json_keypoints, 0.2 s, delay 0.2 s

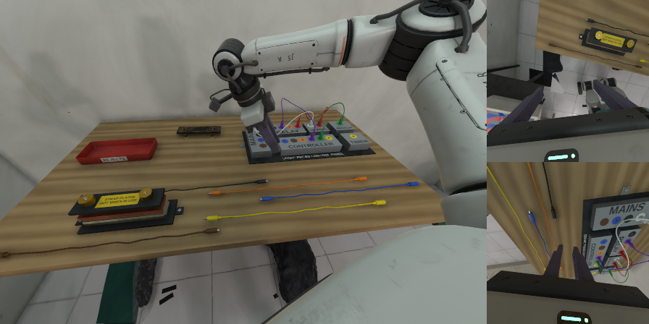R 468 -325 136, -13 -46 -88, 81 -55 17, 26. L 411 326 286, 0 0 -100, 0 -100 0, 128. Base. Head -29 42. Camera 144 -40 439, 66 -36 -66, -48 -88 0
{"right": {"points": [484.3, -269.9, 241.3, 450.0, -312.9, 132.3, 487.0, -338.1, 140.1]}, "left": {"points": [410.5, 326.0, 406.4, 410.5, 252.0, 286.4, 410.5, 400.0, 286.5]}, "base": [0.0, 0.0, 0.000], "head": [-0.498, 0.726]}

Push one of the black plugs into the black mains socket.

{"right": {"points": [486.1, -218.8, 185.4, 440.5, -275.6, 87.3, 482.3, -293.4, 88.7]}, "left": {"points": [410.5, 325.8, 406.4, 410.5, 251.8, 286.4, 410.5, 399.8, 286.4]}, "base": [0.1, 0.0, 0.000]}
